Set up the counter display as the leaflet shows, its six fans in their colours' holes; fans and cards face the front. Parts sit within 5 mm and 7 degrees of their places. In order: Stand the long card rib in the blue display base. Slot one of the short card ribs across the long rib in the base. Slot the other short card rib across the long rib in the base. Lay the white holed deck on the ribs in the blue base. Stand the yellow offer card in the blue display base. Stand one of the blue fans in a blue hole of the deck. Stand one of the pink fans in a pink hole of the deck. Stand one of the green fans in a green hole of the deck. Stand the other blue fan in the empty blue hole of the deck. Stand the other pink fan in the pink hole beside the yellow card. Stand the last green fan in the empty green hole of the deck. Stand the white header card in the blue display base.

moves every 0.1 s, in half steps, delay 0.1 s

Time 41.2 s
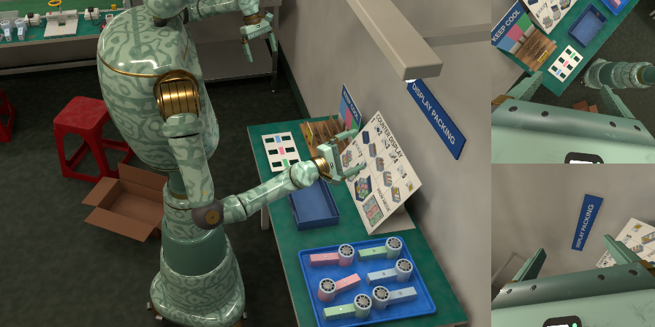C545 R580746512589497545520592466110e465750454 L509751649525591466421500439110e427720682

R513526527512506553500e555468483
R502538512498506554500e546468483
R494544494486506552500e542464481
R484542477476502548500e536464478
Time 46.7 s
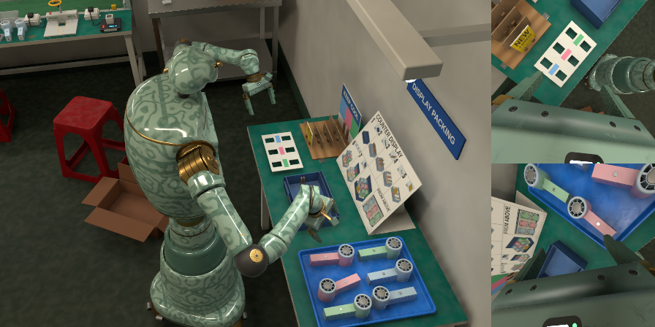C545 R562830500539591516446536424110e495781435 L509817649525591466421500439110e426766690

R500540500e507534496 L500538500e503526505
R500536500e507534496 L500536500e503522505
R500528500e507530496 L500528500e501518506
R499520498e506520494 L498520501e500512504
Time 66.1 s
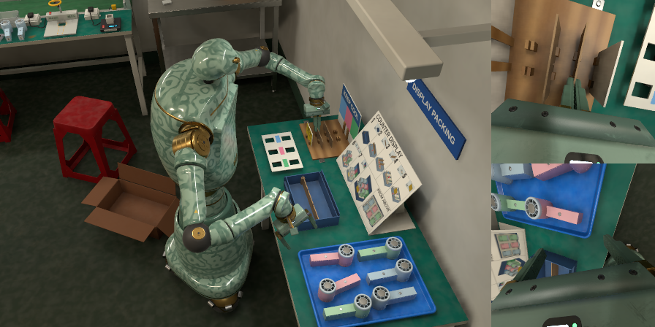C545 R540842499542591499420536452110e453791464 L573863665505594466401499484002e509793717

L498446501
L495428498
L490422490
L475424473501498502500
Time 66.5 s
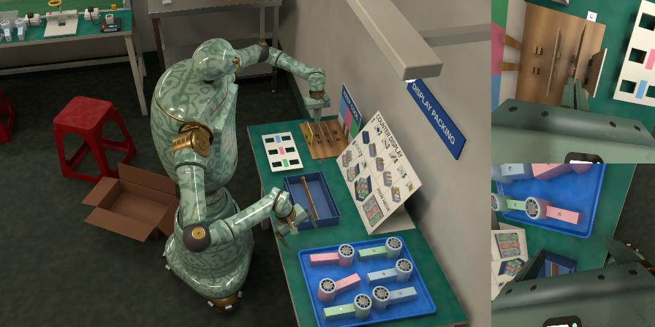C545 R540842499542591499420536452110e453791464 L572851664505594466401500484002e508788719

L463432454501494502500
L465456435498484501500
L474482421498474501500
L483496413501468502500e528542468
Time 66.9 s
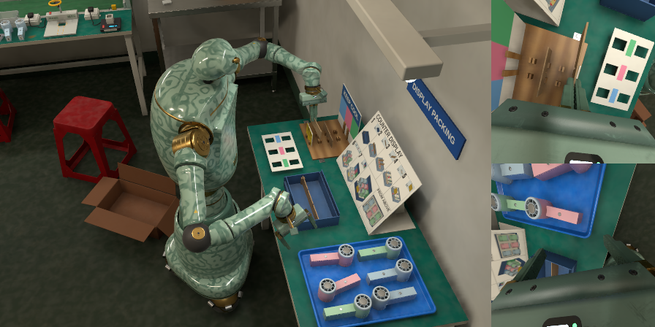C545 R540842499542591499420536453110e453791464 L565839653508594467403499475002e508784721

L489502415501466502500
L489504415501464502500
L486502414500464500500
L486502414500464500500
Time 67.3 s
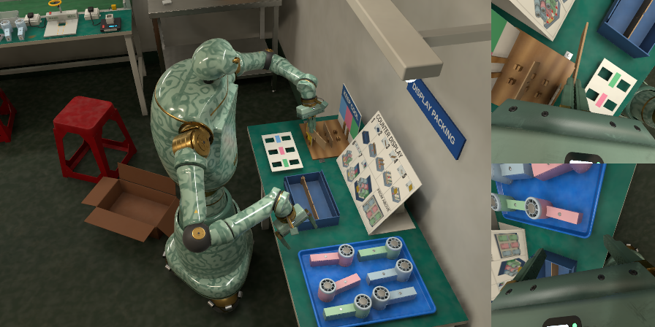C545 R540842499542591499420536452110e454791464 L563839633515595471413498450002e515794712

L489502415500464500500
L489502415501464502500e549518429
L487502416501466502500e555496427
L487502416500466500500e559482425
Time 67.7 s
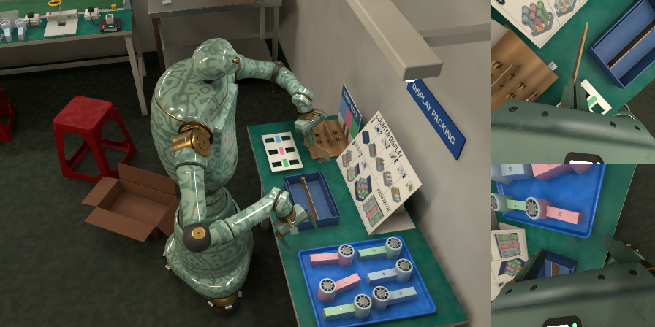C545 R540842499542591499420536452110e454791464 L560840614522595477430499428002e526800697

L487502416499464503500e558476419
L487502416499464503500e551472411
L487502416501464502500e545468405
L485502417501464502500e541464401
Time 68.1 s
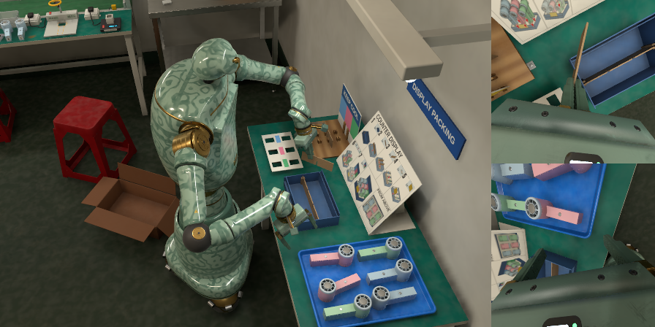C545 R540842499542591499420536452110e453791464 L557841595526595484452499412002e538795679

L485502417500466500500e533462399
L485502417500466500500e522462396
L484500415499464503500e511460393
L482500416499464503500e502460393
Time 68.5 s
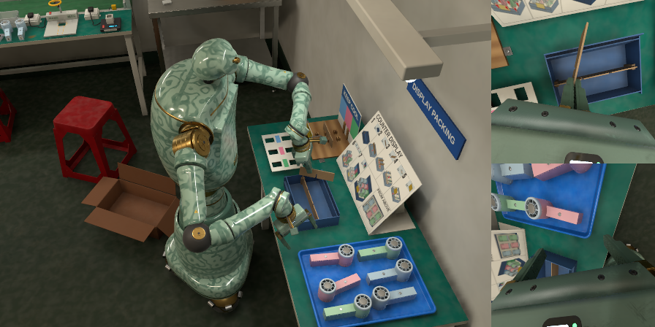C545 R540842499542591499420536452110e454791464 L554842576529596493478500403002e545787656

L483502418500464500500e492460392
L485502417500466500500e481462393
L485502421499468503500e473468400
L488508438498474501500e472488422
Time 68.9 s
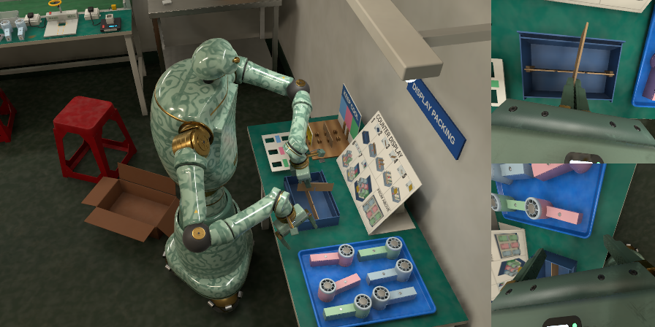C545 R540842499542591499420536453110e453791464 L551842558529596502505500400002e544778631

L492514457500482500500
L494522478500490500500
L498526492
L499518498
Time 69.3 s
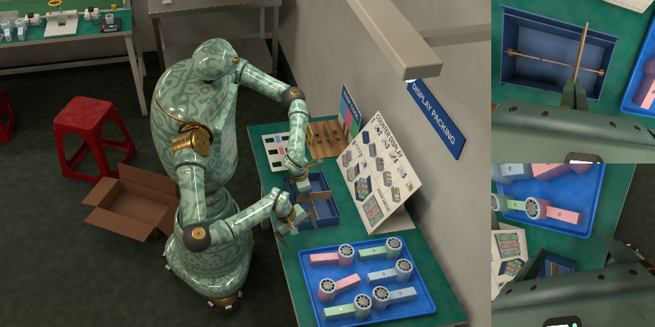C545 R540842499542591499420536452110e454791464 L549846549528596505517501401002e538778618

hold
hold
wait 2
L501502502
L500506504499500498500
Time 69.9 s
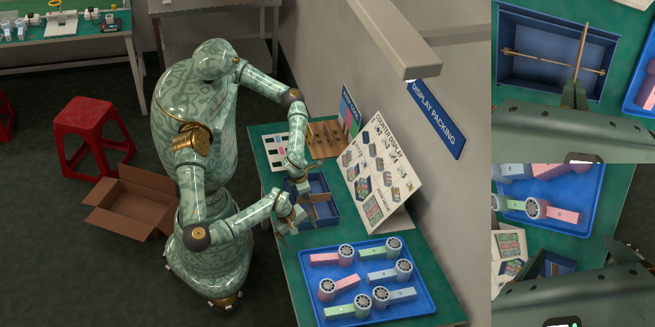C545 R540842499542591499420536453110e453791464 L549848549528596505517500401002e537780617

L500508504
L499508503
L500506500
L500506500
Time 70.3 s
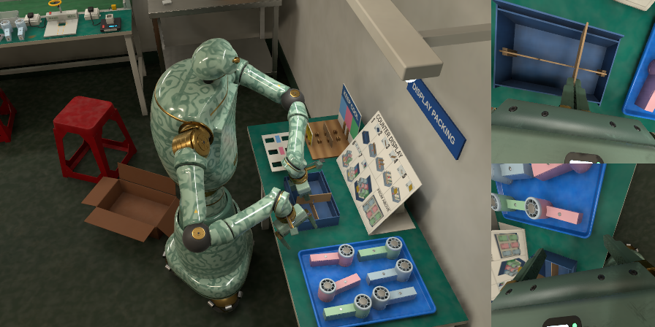C545 R540842499542591499420536453110e453791464 L549850550529596505517500401002e537781618

L501504502
L506502503
L506502503501500497500
L503504501
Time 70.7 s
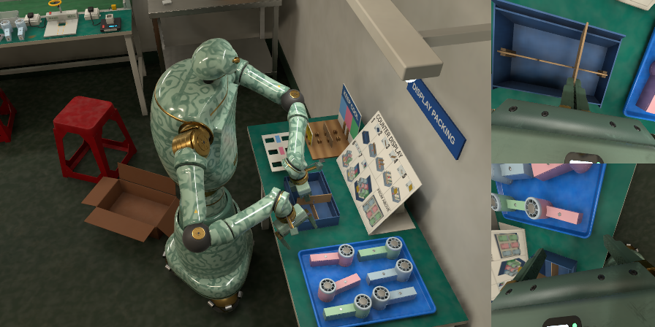C545 R540842499542591499420536453110e453791464 L550851550529596505517500401002e537781618

L497506499500500496500e498494492
L497508499502500495500e498490492
L497508499502500495500e496498493
L496510500e497502495
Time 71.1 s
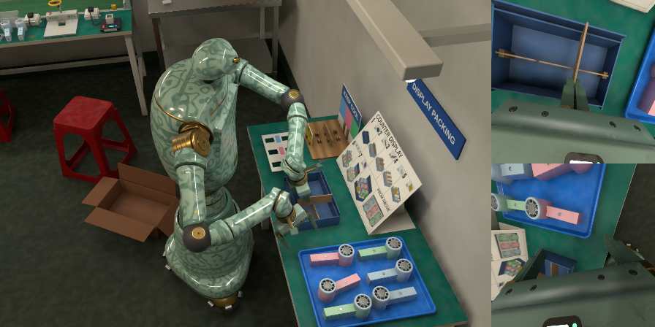C545 R540842499542591499420536453110e453791464 L550852550532595506517500401002e537780617

L496508500501500497500
hold
hold
hold
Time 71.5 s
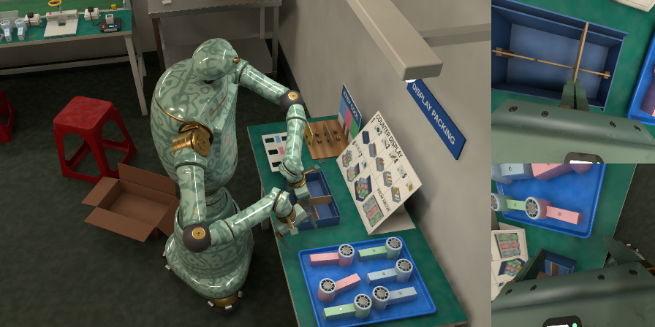C545 R540842499542591499420536453110e453791464 L550854550534594506517500401002e536781616

L501502502
L501514502
L500524500
L498530501
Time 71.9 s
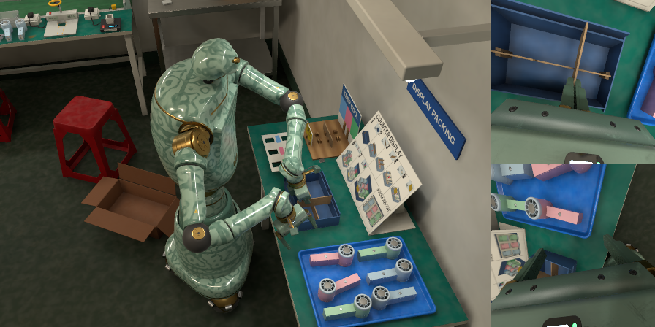C545 R540842499542591499420537453110e453791464 L550855550534594506517500401002e536782616

L498530501
L500528500
L499524498
L497516499
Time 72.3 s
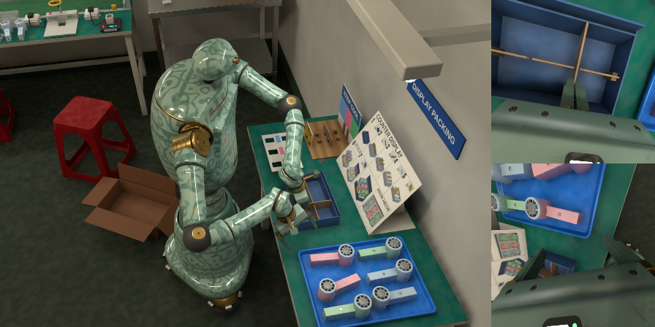C545 R540842499542591499420536453110e453791464 L550862550534594506517500401002e534786615

L498504501
hold
hold
L501500502500500500512
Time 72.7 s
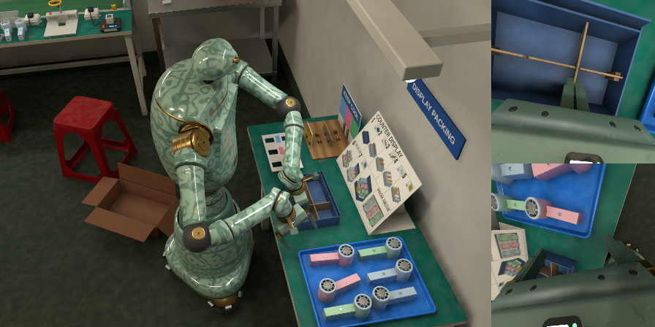C545 R540842499542591499420536453110e453791464 L550864550534594506517500401002e534787615

hold
hold
hold
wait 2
L496474500
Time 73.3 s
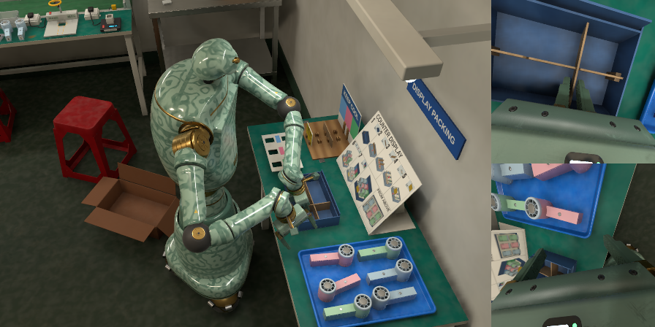C545 R540842499542591499420537453110e453791464 L550864550534594506517500401014e534787615

L494446501
L493428504
L496426514500506500500
L506448543500516500500
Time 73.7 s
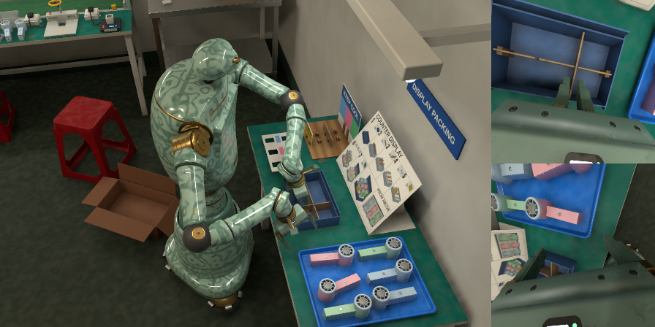C545 R540842499542591499420537453110e453791464 L549852550534594505516500401014e537781616

L515474572500528500503
L521490589500534500500
L523496593500534500500
L523498593501536502500
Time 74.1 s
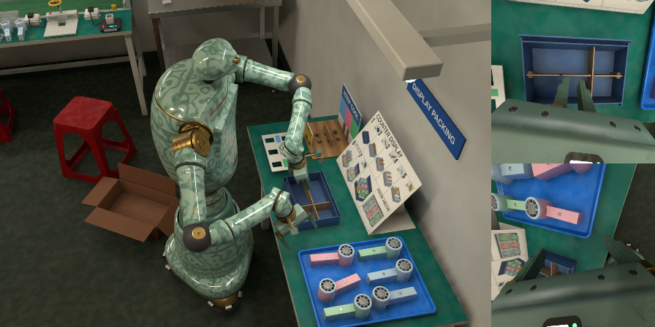C545 R540842499542591499420537452110e453791464 L552847566535594497494499400017e545774633

L522498596501536502500
L523498597500536500500
L524498595500536500503
L523498593500536500500
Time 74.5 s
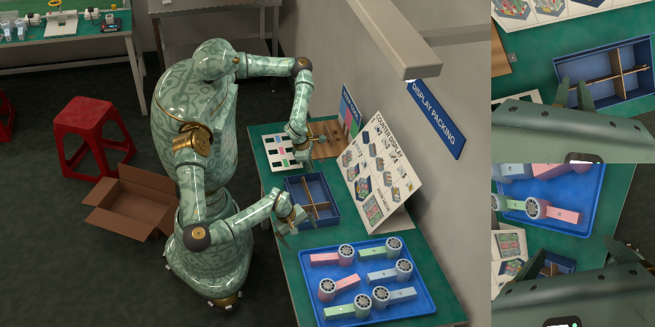C545 R540842499542591499420537452110e453791464 L558846587533594488467499406018e549771659

L521500594500536500500
L521498594500536500500
L521498594503534501500
L521498594503534501500
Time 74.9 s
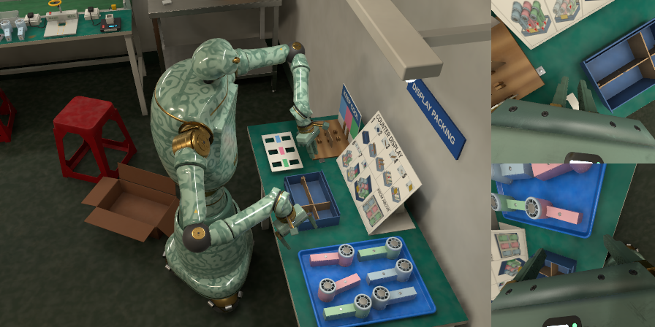C545 R540842499542591499420537452110e453791464 L562846608528594479442499418020e543768685

L521498594500536500503e450480583
L521498594500536500500
L521498594500536500500
L518498593500536500500
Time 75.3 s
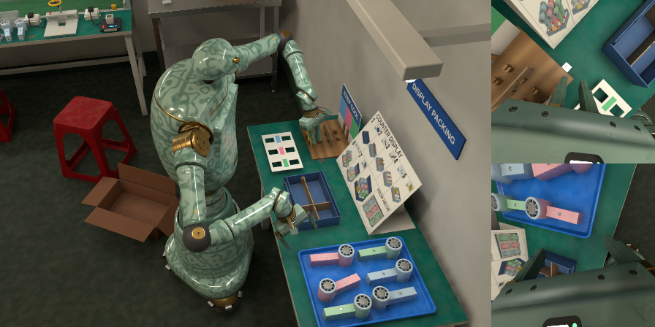C545 R540842499542591499420537452110e453791464 L567846629521594473422499437023e532764704

L519498595500536500500
L522498596502536499500
L521498594502536499503
L522500591500536500500
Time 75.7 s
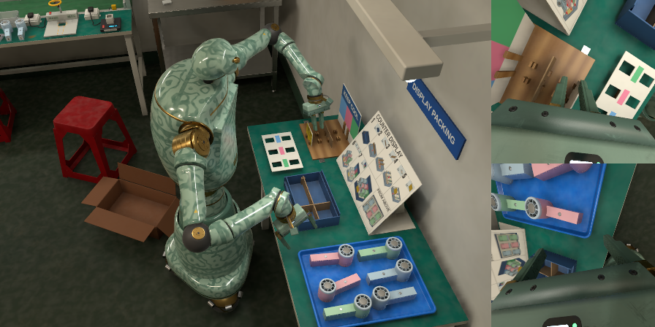C545 R540842499542591499420537452110e453791464 L572845650513594468408499460023e521763715

L525506585500534500500
L530520566502526499500
L534532545502516499500
L533534523502508499500e530508476
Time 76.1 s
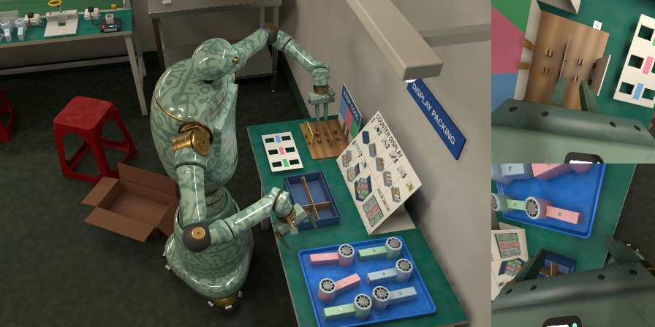C545 R540842499542591499420537452110e453791464 L578848667505594466402499481026e517765718

L529530511
L516518505
hold
L498498501500500500500
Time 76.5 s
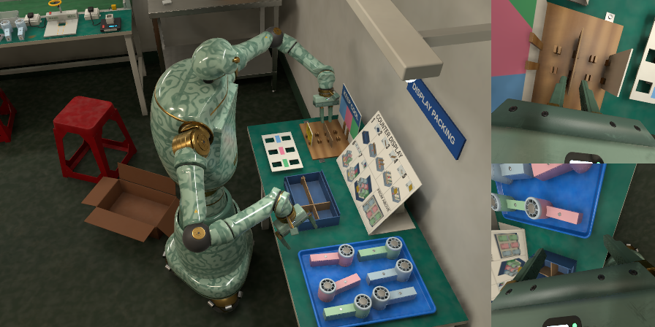C545 R540842499542591499420536452110e453791464 L583854669505594466401499483026e522767714

L498498501
hold
hold
L502518492
L505538484502502499488
